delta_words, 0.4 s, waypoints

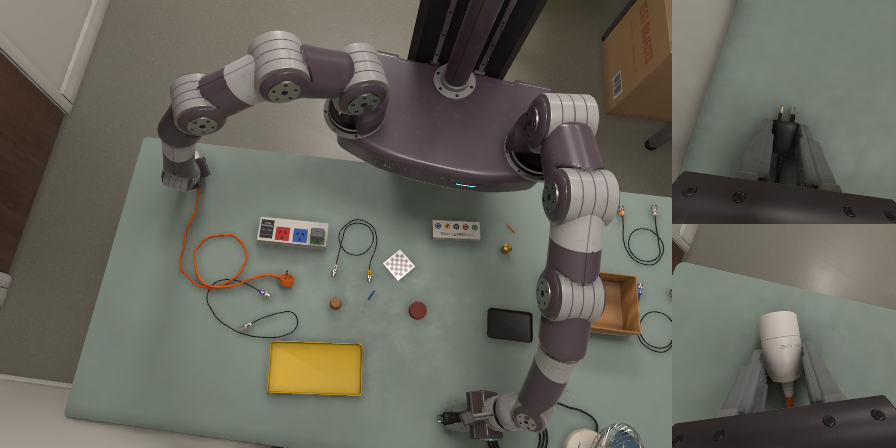R -388 1152 539, -14 86 48, 95 -1 30, 39. L 271 1152 -96, -50 85 -14, 3 19 98, 26. Base. Camera 1175, 0 95 31, 100 0 0

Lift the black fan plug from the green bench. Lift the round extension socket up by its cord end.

R up 7 close 37 L up 6 tipaway 0 close 26 B500500500
